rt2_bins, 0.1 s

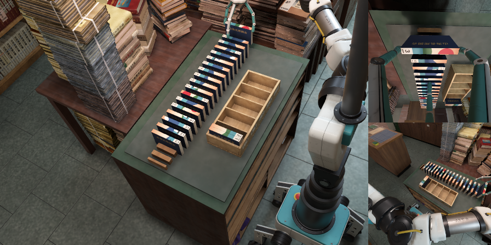R 651 -502 175, 0 29 -96, -88 46 14, 153, tips 0 -88 200, 74 45 200, -64 37 203. Base. Camera -18 717 1397, 40 -42 -81, -84 -52 -15

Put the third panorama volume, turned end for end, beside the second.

0 121 138 141 128 128 143 54 128 128 128 128 128 128 128 128 128 128 128 128
